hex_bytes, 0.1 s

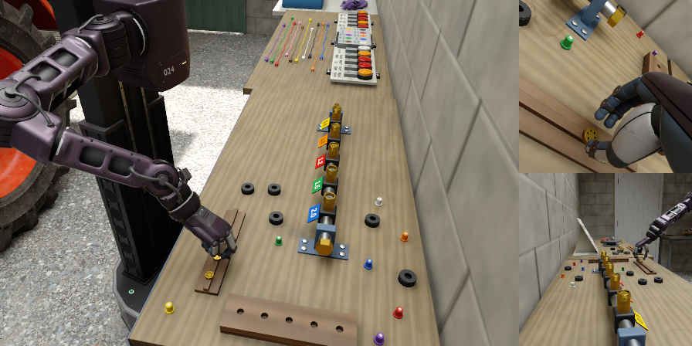R -86 613 553, 0 100 0, 95 0 -30, 22, tips 13 24 104, 20 58 105, 5 58 105, -8 34 55, -17 33 50. Base. Camera 1495, 0 60 80, 100 0 0

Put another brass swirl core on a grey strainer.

7FA80082D800800800B60800800800800800800800800800800800800800800800800800800
